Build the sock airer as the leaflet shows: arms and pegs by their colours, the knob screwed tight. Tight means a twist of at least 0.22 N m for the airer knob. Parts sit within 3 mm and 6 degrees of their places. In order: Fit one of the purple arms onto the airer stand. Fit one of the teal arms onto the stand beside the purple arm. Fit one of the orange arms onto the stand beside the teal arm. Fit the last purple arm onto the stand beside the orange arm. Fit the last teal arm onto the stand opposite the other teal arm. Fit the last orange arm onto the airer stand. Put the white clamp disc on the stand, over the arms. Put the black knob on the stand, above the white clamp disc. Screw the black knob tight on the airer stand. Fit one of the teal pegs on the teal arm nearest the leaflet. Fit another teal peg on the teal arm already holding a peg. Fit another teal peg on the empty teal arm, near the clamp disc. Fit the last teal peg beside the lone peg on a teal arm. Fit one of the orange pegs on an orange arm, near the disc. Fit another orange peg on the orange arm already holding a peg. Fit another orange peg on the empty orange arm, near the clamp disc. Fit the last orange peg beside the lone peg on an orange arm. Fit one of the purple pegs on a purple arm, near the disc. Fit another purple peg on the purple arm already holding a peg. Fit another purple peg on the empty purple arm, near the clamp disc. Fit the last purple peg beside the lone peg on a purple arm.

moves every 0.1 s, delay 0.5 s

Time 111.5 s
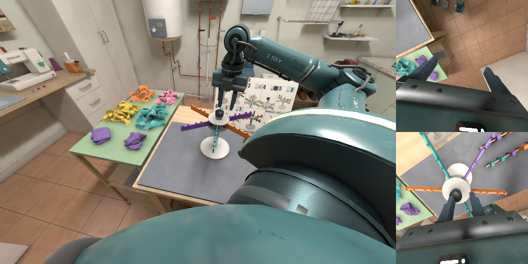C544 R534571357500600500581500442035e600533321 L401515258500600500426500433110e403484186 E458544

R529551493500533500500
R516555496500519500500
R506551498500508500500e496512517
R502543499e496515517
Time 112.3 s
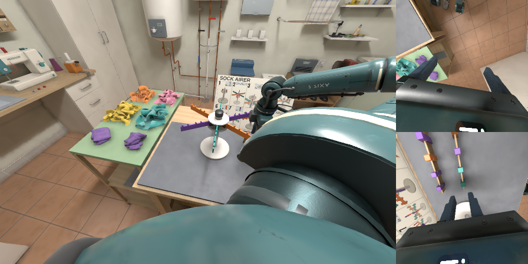C544 R564612350500600500480500402029e609519303 L401515258500600500426500433110e403484186 E458544

hold
hold
hold
R501502498500501500500e501504497 Le502505502
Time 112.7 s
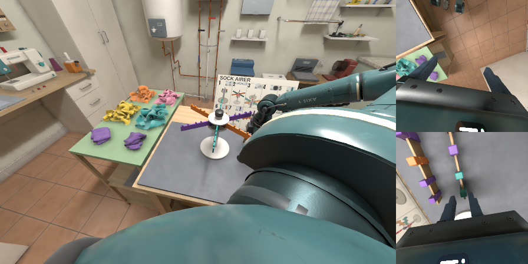C544 R564618350500600500480500402029e608521306 L401514258500600500426500433110e403484186 E458544

R502506496
R501513497
R500518499
R500514499
hold
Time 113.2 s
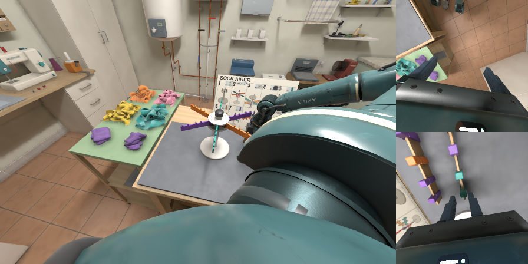C544 R564618350500600500480500402029e608521306 L401514258500600500426499433110e403485186 E458544

hold
R500500500500500500471
hold
hold
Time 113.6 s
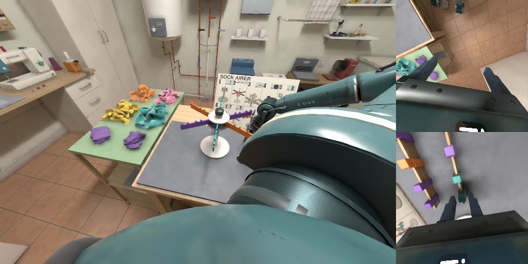C544 R564623349500600500479500402029e607522308 L401512258500600500426499433110e403483187 E458544

hold
hold
hold
hold
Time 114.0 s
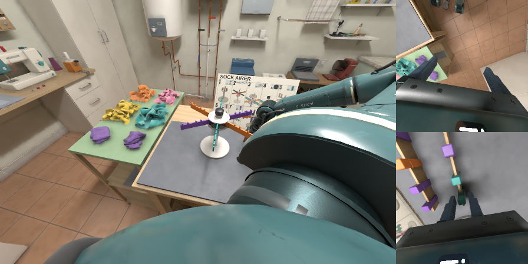C544 R564623349500600500479500402023e607522308 L401513258500600500426500433110e403483187 E458544

hold
R500485500
R500468500
R500450501
R499438502500499500500e507485473
R495433505499491500500e506492479
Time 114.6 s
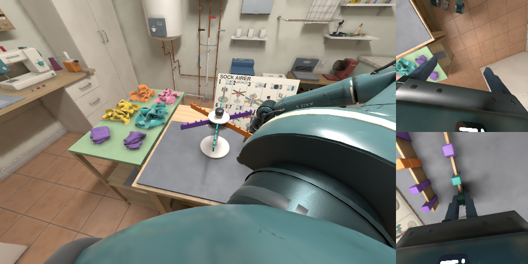C544 R564623349500600500479500402015e607522308 L401513258500600500426500433110e403483187 E458544

R489435510499480500500e503500492
R481440518500465500500e499508510
R473444526500453500500e493518530
R464456533500448500500e484528549
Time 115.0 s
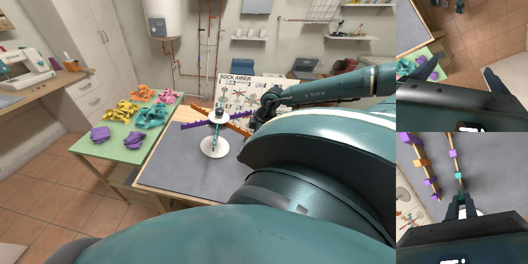C544 R564604349500600501480501402015e610516299 L401513258500600500426499433110e403483187 E458544

R457469538500446500500e473541562
R453484542500447500500
R453496542500451500500e450560563
R457504538500458500500e448546549
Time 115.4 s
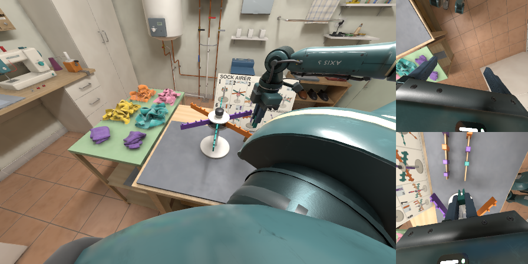C544 R557577356500600500526500403015e609519302 L401513258500600500426499433110e403483187 E458544

R463508531501466500500e457526532
R476508519501479500500e476510516
R490506508501491500500
R498504502
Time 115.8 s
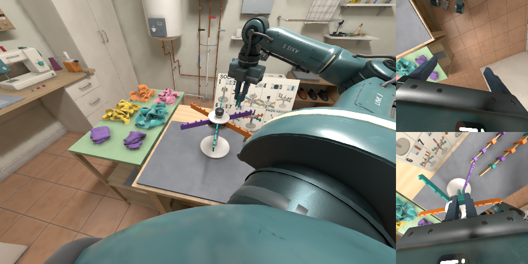C544 R539569372500600499586500448015e594540328 L401513258500600500426499433110e403484187 E458544

hold
hold
hold
hold
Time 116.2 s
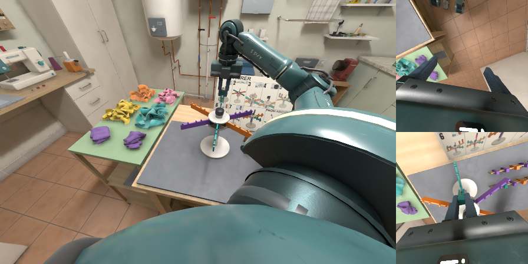C544 R528571381500600500598500479015e582546337 L401512258500600500426500433110e403483187 E458544

R500504499
R500509499
R500517499
R500523499
R500525500
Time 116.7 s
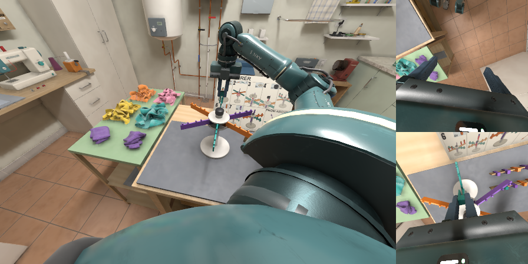C544 R528572381500600500598500479015e582546337 L401512258500600500426500433110e403483187 E458544

R500522500
R501513500
hold
R500500500
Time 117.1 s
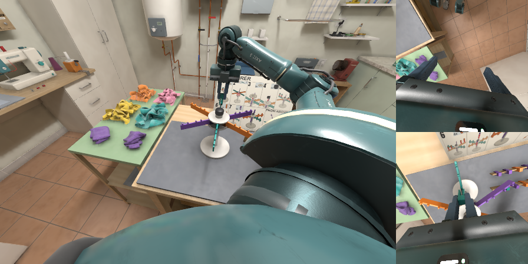C544 R528578380500600500598500479015e584546336 L401512258500600500426500433110e403483187 E458544

hold
R499500500499501500511
hold
R500500500500500500500
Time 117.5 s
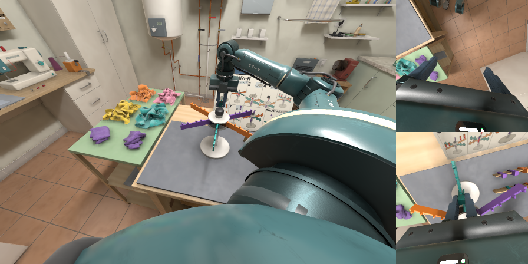C544 R528584380500600500598500479015e586547335 L401512258500600500426500433110e403483187 E458544

hold
hold
hold
R500487500
R501472499500501500500
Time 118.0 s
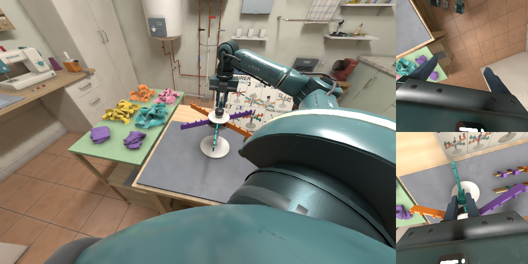C544 R528584380500600499598500478026e585547335 L401512258500600500426500433110e403483187 E458544

R507461495500505500500
R517460488500512500500
R533474477500522500500
R546493467500531500500
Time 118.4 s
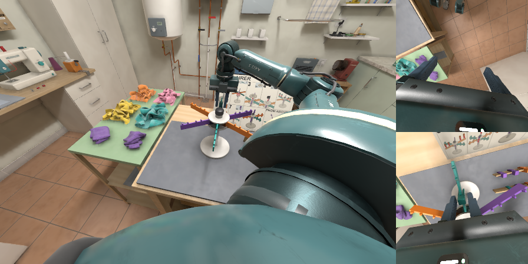C544 R528582380500600500598500479026e585547335 L401512258500600500426499433110e403483187 E458544

R551510463500536500500
R547522465499538500500e541456440
R541535470499538500500e528466447
R534546475499537500500e519477457
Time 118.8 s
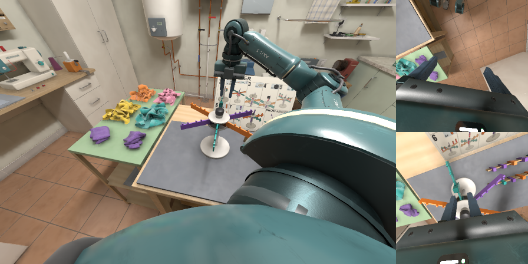C544 R536568375500600500592500462026e590542332 L401512258500600500426500433110e403483187 E458544

R530551478500536500500
R529552479500535500503
R528552479500534500500
R527551480500533500500
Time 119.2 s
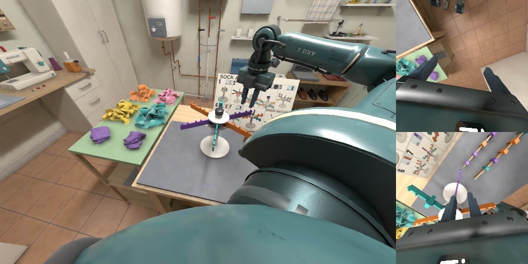C544 R555577361500600500559500419026e608524308 L401513258500600500426500433110e403483187 E458544

R521545484500527500500e501500497
R516538488500520500500
R508524494500511500500
R503510498
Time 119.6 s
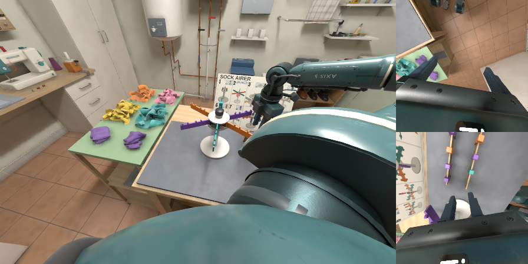C544 R568600352500600500510500401029e611518297 L401513258500600500426500433110e403484187 E458544

R500503501
hold
hold
hold
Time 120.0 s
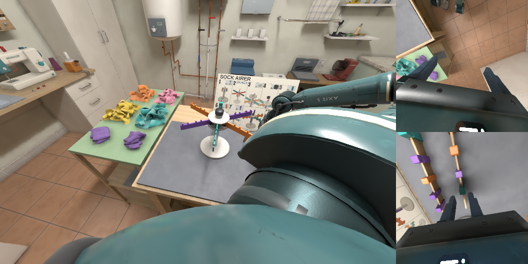C544 R575616346500600500479500402029e611518296 L401513258500600500426499433110e403484187 E458544

R499508499
R499516499
R500517500
R501514500
R500508500
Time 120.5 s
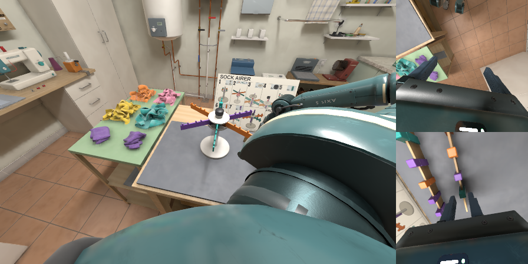C544 R575616347500600500479500402029e611518297 L401513258500600500426500433110e403484187 E458544

R500502500
R500500500
R500500500500500500471
hold
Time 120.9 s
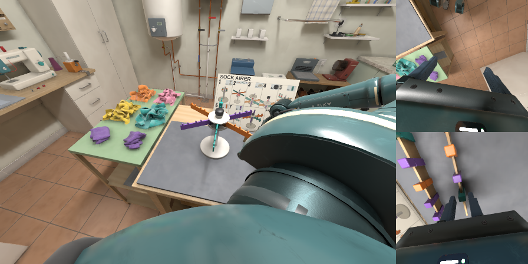C544 R575622347500600500480500402029e610520301 L401513258500600500426500433110e403484186 E458544

R500500500
hold
hold
hold
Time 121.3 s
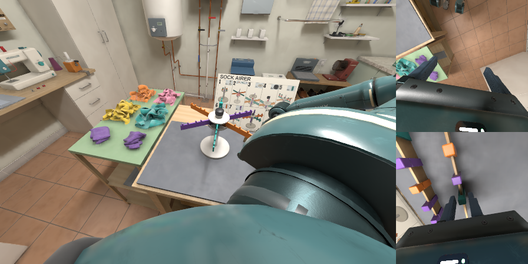C544 R575624347500600500480500402028e610520301 L401513258500600500426500433110e403484187 E458544

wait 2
R500486500
R500470502500499500500
R497455512500492500500e504493484
R494448524501484500500e503499491
R492447533501476500500e500505503
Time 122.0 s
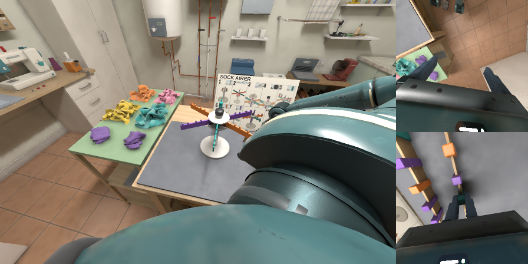C544 R575624347500600500480500402015e610520301 L401513258500600500426500433110e403484187 E458544

R490449540500470500500e497510516
R489450543500467500500e494515525
R488451544500467500500
R483453544500466500500
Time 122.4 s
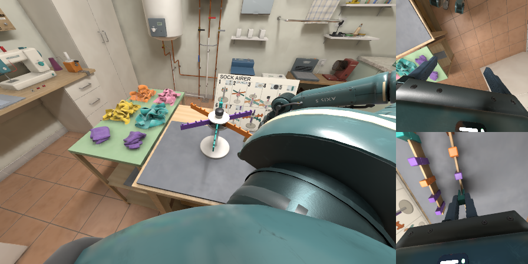C544 R574609350500600500487500401015e612518296 L401513258500600500426500433110e403483187 E458544

R475456544500464500500
R462466541500462500500
R451477536500462500500
R442489529501464500500
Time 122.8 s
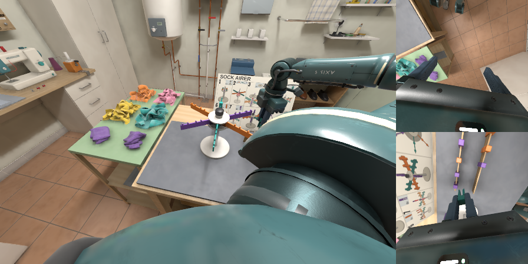C544 R570587366500600500530500405015e609523305 L401513258500600500426499433110e403483187 E458544

R439497524501467500500e446530542
R445504519501471500500e453516531
R459507514501479500500e468503519
R478507507500489500500e485499508
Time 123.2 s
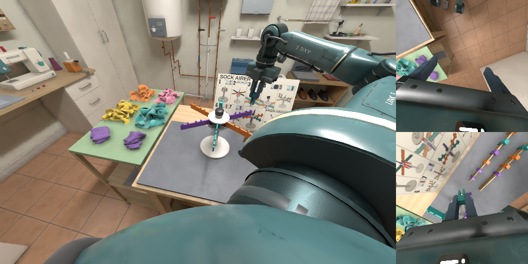C544 R558570383499600500574501433015e596538327 L401513258500600500426499433110e403483187 E458544

R493505502500496500500
hold
hold
R500501500
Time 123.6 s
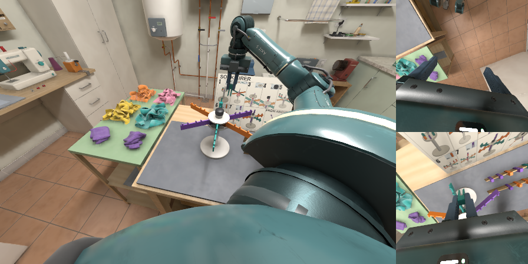C544 R535570393499600500596501473015e577546340 L401513258500600500426499433110e403484186 E458544

hold
R500500500
hold
R500501500
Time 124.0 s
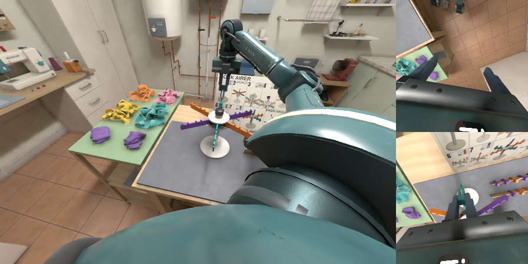C544 R531571394499600500598501479015e576546341 L401513258500600500426500433110e403483187 E458544

R500508500
R500517500
R501522500
R501523499
R500520499
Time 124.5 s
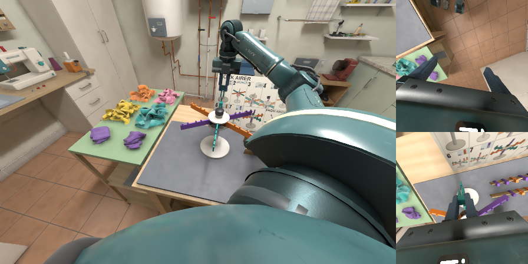C544 R531572394499600500598501479015e576546341 L401513258500600500426500433110e403483187 E458544

R500516499
R500509500
hold
hold
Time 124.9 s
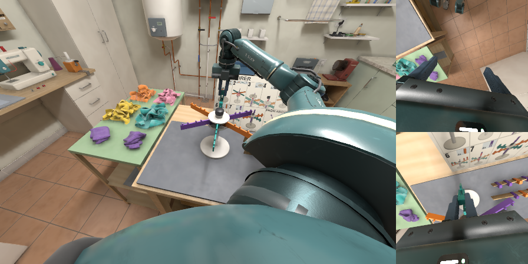C544 R531580394499600500598501479015e578547339 L401513258500600500426500433110e403483187 E458544

R500500500
R500500500500500500511
hold
hold
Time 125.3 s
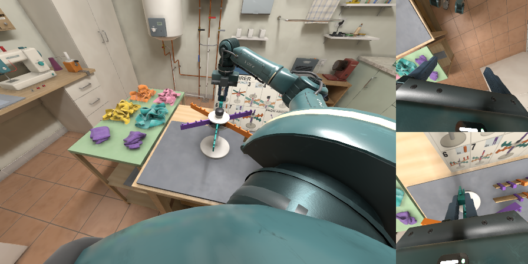C544 R531584394499600500598501479015e579548339 L401513258500600500426500433110e403483187 E458544

hold
hold
hold
R500486500
R502471499500499500500
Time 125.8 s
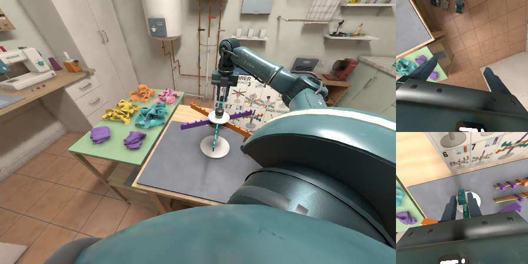C544 R531584394499600500598501479026e579548339 L401513258500600500426500433110e403483187 E458544

R512461495500494500500
R525461490500488500500
R543476482500479500500
R555496477499473500500
R561512474499469500500
R558522475500469500500
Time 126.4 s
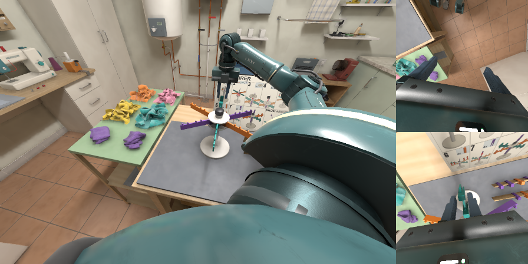C544 R533574393499600500598501482026e579546339 L401513258500600500426500433110e403483187 E458544

R554531476500469500500e536470452
R552537477499469500500e527478456
R550539479500470500500
R550539479500470500500
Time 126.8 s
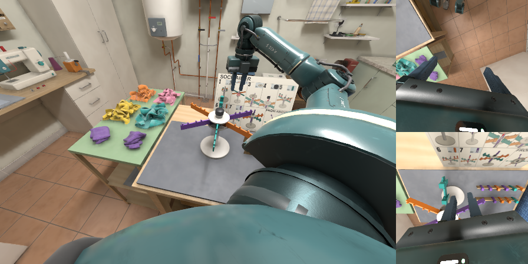C544 R551569385499600500599501513026e596537326 L401513258500600500426500433110e403483187 E458544

R550539478500469500500
R551539478500469500503
R550539479500470500500e508501478
R549540479500470499500
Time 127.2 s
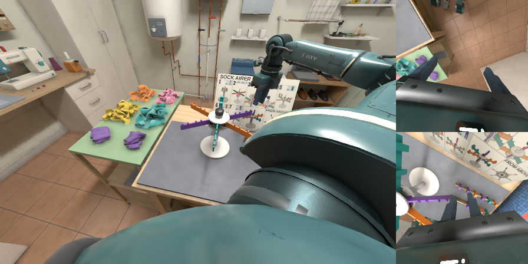C544 R574583375500600500583501555026e609527307 L401513258500600500426500433110e403484187 E458544

R540537482500474499500
R530531487500481500500
R516520494500490500500
R505510498
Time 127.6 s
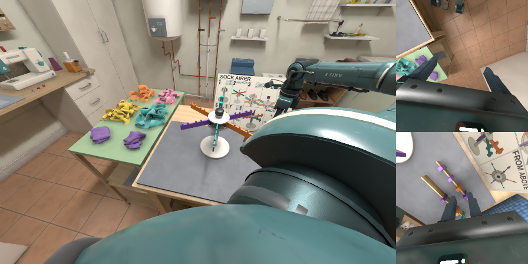C544 R598602365499600500547500588029e613524296 L401513258500600500426500433110e403484187 E458544

hold
hold
R500500500
hold
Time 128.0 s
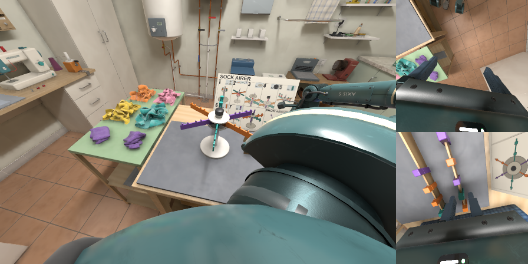C544 R611615360500600500521500598029e615526293 L401512258500600500426500433110e403483187 E458544

hold
hold
R500503498
R501506497500501500500
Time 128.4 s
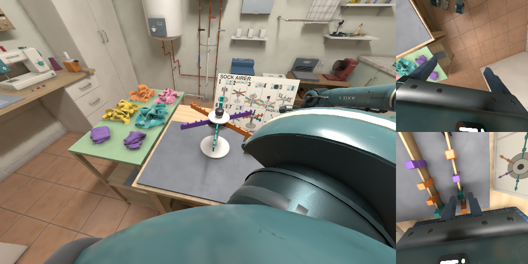C544 R612616360500600500520500598029e615526293 L401512258500600500426499433110e403483187 E458544

R502514497
R501519499
R500514500
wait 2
R500500500500500500471
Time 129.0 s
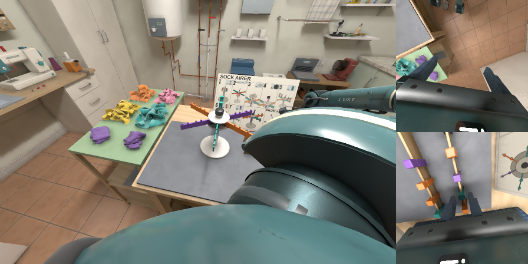C544 R612619359500600500521500598029e614527294 L401512258500600500426500433110e403483187 E458544

R500500500
hold
hold
hold
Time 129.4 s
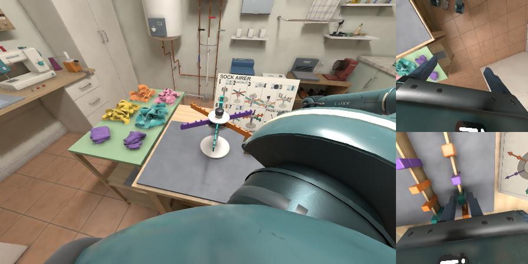C544 R612623359500600500521500598029e614528295 L401512258500600500426500433110e403483187 E458544

hold
R500487500e502499493
R500472500e503494487
R498456500e503489483
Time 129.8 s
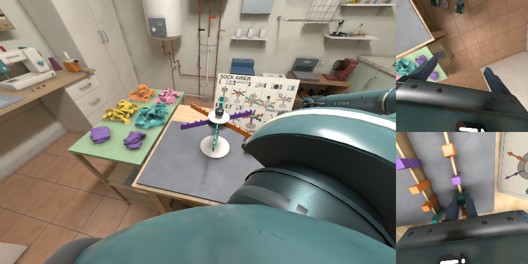C544 R612623359500600500521500598015e614528295 L401512258500600500426500433110e403483187 E458544

R493447499500497500500
R476451495500488500500
R457462490499479501500
R447469488499474501500
R444471487499472500500e500497496
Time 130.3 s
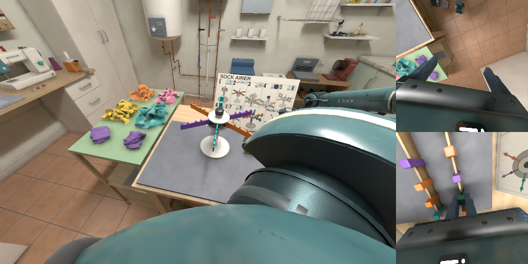C544 R612615359500600500521500598015e615525291 L401513258500600500426499433110e403483187 E458544

R443472487500471500500
R444472488500472501500
R443471488499472501500
R444472488499472501500
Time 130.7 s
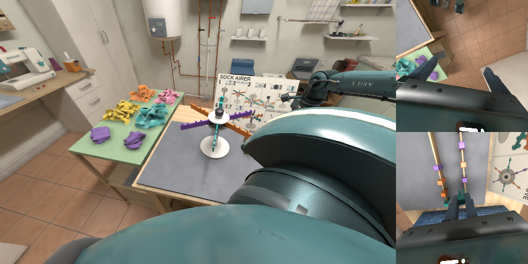C544 R600596356500600500500500600015e615519285 L401513258500600500426499433110e403484187 E458544

R444473487499472501500
R443475487499472501500e492513536
R441479487499472500500e487519547
R439484487500472500500e478526557
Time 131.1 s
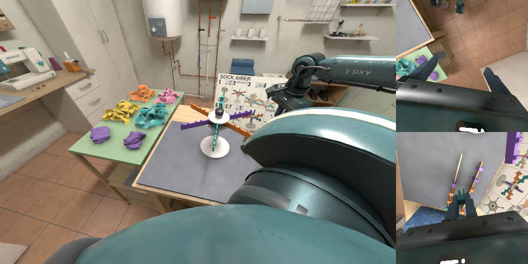C544 R576583350500600501459499591015e614519288 L401513258500600500426499433110e403484187 E458544

R439492487500472501500
R440497487499473501500
R449503488499478501500
R461507491500483501500
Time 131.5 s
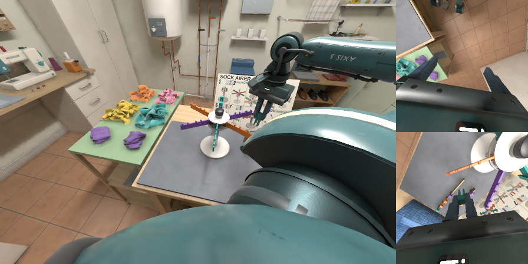C544 R552572345500600500426500567015e610524303 L401513258500600500426499433110e403484187 E458544

R479507495500491500500
R493505498500497500500
R500503500
R501502500
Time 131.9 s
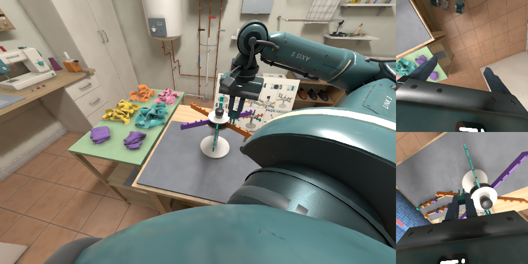C544 R526568339500600500405500532015e594539328 L401512258500600500426499433110e403483187 E458544

hold
hold
hold
R500505501
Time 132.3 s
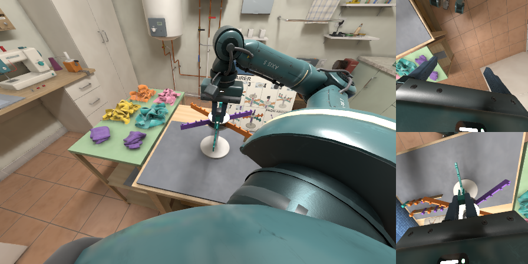C544 R519571337500600500402500521015e589542333 L401513258500600500426499433110e403483187 E458544

R500511502
R500518502501500500500
R501523501
R501524500
